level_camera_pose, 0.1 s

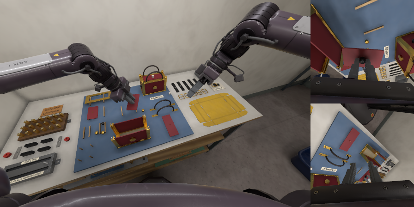R 151 324 328, -52 83 -21, -37 -44 -82, 30. L -121 427 379, 43 90 11, 10 -17 98, 14. Base. Head 0 50. Camera 588, 0 77 64, 100 0 0
R538581332448583479463456418030 L470607345543590511510483598014 B500500500 E500500

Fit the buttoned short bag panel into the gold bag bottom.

R526577334443577472458443430030 L477601340548586517528466590000
